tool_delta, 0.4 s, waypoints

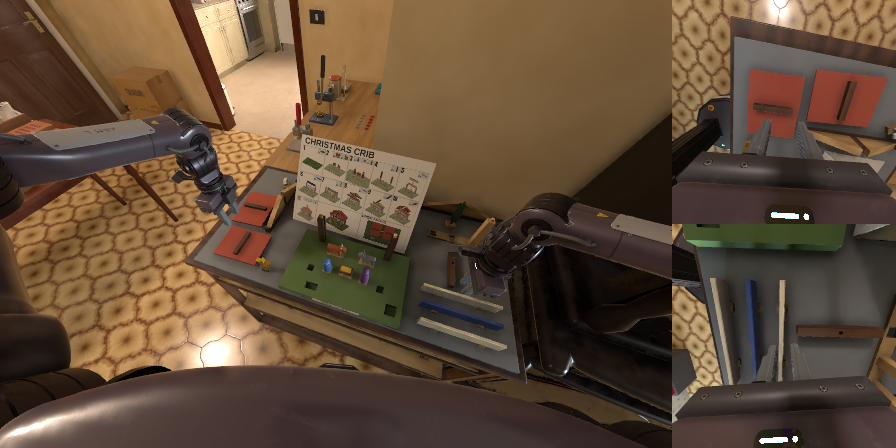R 348 577 233, 0 100 0, 21 0 98, 18. L -323 529 438, 0 100 0, 24 0 97, 36. Base. Head 4 52. Camera 673, 0 79 61, 100 0 0

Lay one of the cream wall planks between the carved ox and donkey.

R489495519500500513500 L500500500 B500500500
